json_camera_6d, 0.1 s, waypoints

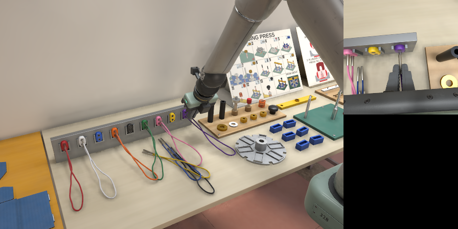R 72 1 1063, -24 54 81, 88 -23 41, 5. Camera 606, 0 -87 -49
{"arm": {"position": [0.072, 0.001, 1.063], "rotation": [-0.404, -0.812, 0.422, 0.884, -0.227, 0.409], "gripper": 0.005}}

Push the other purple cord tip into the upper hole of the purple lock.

{"arm": {"position": [0.065, -0.004, 1.073], "rotation": [-0.404, -0.812, 0.422, 0.884, -0.227, 0.409], "gripper": 0.000}}
